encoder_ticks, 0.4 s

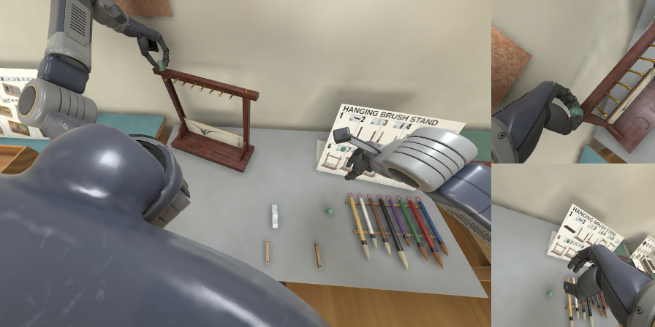R joints 32 83 -76 118 54 -99 76, 443 -78 281, -1 0 -100, 100 0 -1, 28, tips 15 25 125, 24 68 126, 6 68 126, -10 40 66, -22 39 60. L joints 82 92 -58 46 94 -87 -42, 440 642 370, 0 0 -100, -99 12 0, 16, tips 18 -32 124, 24 -62 125, 6 -63 125, -10 -41 57, -21 -40 52. Torso joints 567. Base. Head 34 57. Camera 91 41 675, 45 30 -84, 55 -83 0
2415,2996,1187,3387,2657,919,2917,28,15,25,125,24,68,126,6,68,126,-10,40,66,-22,39,60,2978,3099,1386,2569,3122,1058,1573,16,18,-32,124,24,-62,125,6,-63,125,-10,-41,57,-21,-40,52,567,0,0,2048,2429,2700

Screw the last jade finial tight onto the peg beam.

2415,2995,1187,3386,2657,919,2916,28,15,25,125,24,68,126,6,68,126,-10,40,66,-21,39,60,2953,3107,1396,2514,3137,1024,1493,1,18,-63,110,21,-46,119,6,-47,117,-11,-42,56,-21,-41,51,567,0,0,2048,2429,2700
